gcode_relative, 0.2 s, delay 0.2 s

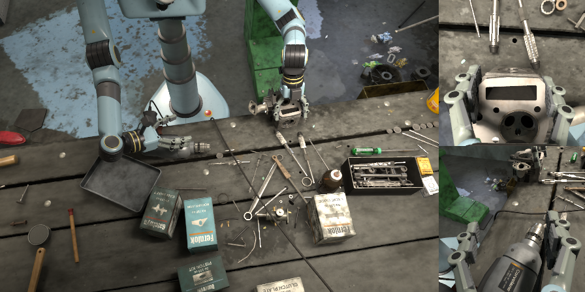R 548 61 122, -42 84 -34, 89 45 0, 85. L 488 429 70, 32 6 -94, 13 -99 -2, 79. Camera 1063 175 1019, -45 0 -90, 5 100 -2

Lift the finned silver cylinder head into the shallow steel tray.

T1 G91 G1 X-0.1 Y0.0 Z0.0
T2 G91 G1 X5.8 Y-41.9 Z3.2 A0.1 B-0.9 C1.2 S67.8
